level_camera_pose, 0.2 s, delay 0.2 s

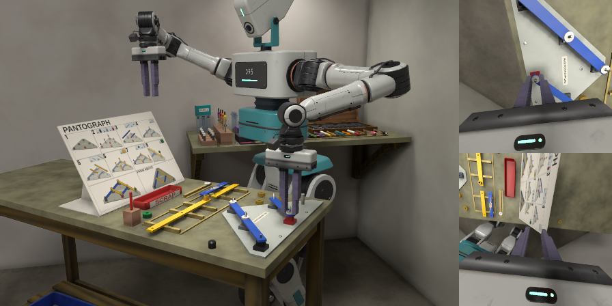R -294 97 1498, 0 100 0, -84 0 54, 31. L 157 387 1031, 0 100 0, -85 0 52, 20. Base. Camera 435, 0 22 98, 100 2 0
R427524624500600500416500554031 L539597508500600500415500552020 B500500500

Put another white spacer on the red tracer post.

L539597508500600500414500551031
